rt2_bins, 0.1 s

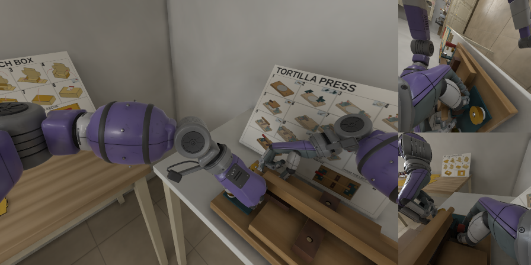R 538 -78 56, -50 34 -79, 50 87 5, 12, tips 15 28 124, 15 66 125, 7 43 71, -10 40 64. L 457 -29 58, 42 -26 -87, 53 85 0, 0, tips 14 -40 122, 19 -52 125, 6 -44 64, -10 -42 57. Base. Camera 178 22 445, 78 20 -59, 25 -97 0

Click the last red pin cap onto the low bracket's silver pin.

0 131 126 128 128 128 128 223 128 128 128 128 128 128 128 128 129 128 128 128 128 128 128 128 128 128 255 129 125 127 129 132 127 128 128 127 128 128 126 128 128 128
